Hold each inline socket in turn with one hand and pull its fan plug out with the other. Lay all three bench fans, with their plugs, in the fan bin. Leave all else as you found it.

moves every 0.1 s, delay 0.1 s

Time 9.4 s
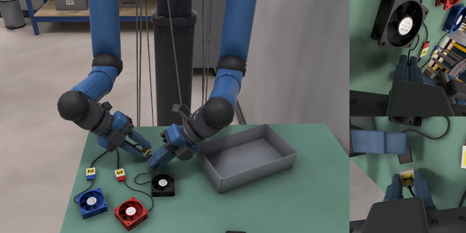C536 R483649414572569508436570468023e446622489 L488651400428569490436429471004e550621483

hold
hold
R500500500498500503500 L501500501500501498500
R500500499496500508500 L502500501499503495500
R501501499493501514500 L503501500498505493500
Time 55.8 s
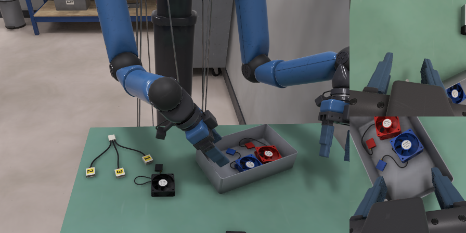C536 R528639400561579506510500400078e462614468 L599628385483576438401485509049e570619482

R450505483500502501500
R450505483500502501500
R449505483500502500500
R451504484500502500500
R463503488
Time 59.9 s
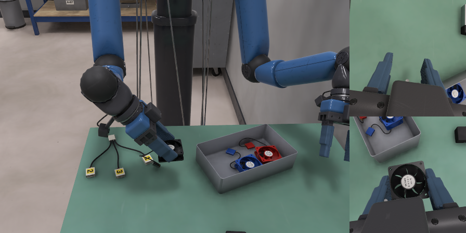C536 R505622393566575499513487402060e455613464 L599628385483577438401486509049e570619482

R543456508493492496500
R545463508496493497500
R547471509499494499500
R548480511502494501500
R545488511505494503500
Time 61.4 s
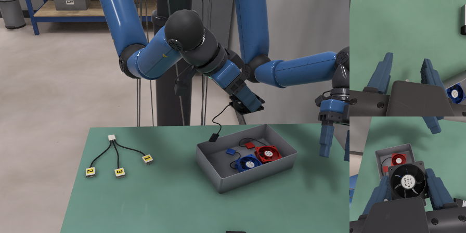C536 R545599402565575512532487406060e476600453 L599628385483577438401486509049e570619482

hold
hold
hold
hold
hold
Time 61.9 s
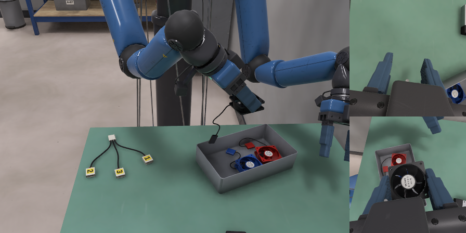C536 R545599402565575512532487406060e476600453 L599628385483577438401486509049e570619482

hold
hold
hold
R502504503500500500508
R505511506
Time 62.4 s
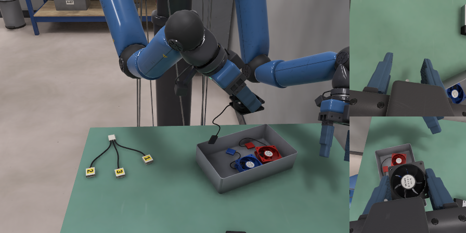C536 R546599402565575512532487406060e476600453 L599628385483577438401486509049e570619482

R506521507
R505530506
R501539503501500501500
R495544500502500502500
R489545496503500504500
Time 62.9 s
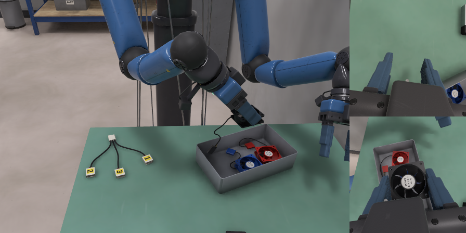C536 R547615404564576513533489406060e474606460 L599628385483577438401486509049e570619482

R485543494504500506500
R484542493504500507500
R486542493504501506500
R491540496502501504500
R495536498501500503500
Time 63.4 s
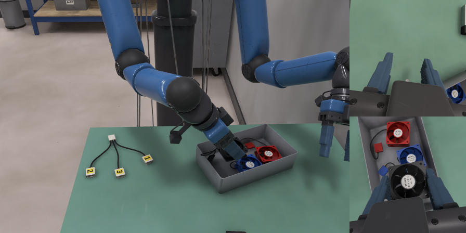C536 R540640401556581519533499406060e471607460 L599628385483577438401486509049e570619482

R497529499
R499521500500500500511
R500513501
R500507500
hold
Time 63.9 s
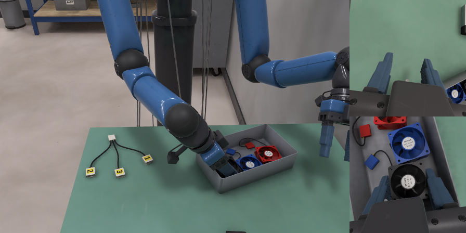C536 R539652401555581520533500406060e471607461 L599628385483577438401486509049e570619482

R499500500
hold
hold
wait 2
R500493500
R500483501
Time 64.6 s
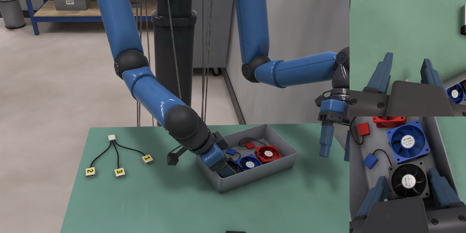C536 R539652401555581519533500406071e471607461 L599628385483577438401486509049e570619482

R501468502
R501456504499500500500
R501448512498500498500
R501446519497500497500
R501457519497500497500
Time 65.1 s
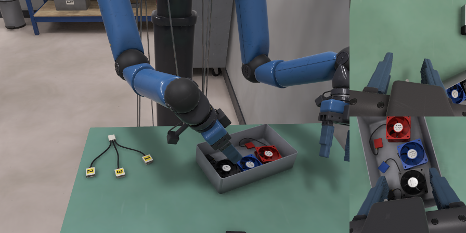C536 R539631404556581517532497405071e471608462 L599628385483577438401485509049e570619482

R501472514498499498500
R501487508
R501496502500500499500
hold
hold
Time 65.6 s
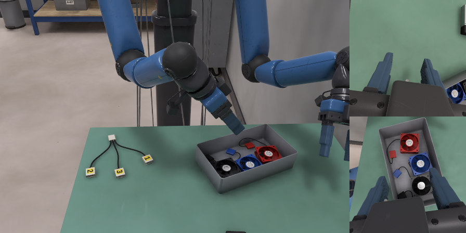C536 R540620409559580514532493406071e471609463 L599628385483577438401486509049e570619482

hold
hold
hold
hold
hold
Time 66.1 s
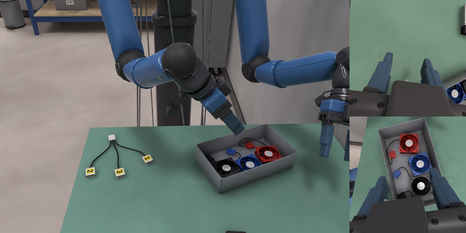C536 R540620409559580515532493406071e471609463 L599628385483577438401486509049e570619482

hold
hold
hold
hold
hold
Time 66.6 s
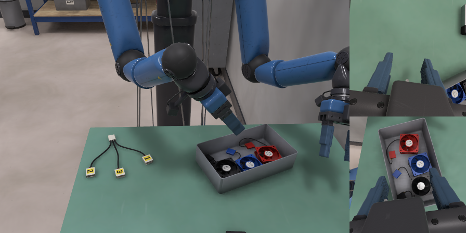C536 R540620409559580515533493406071e471609463 L599628385483577438401486509049e570619482

done
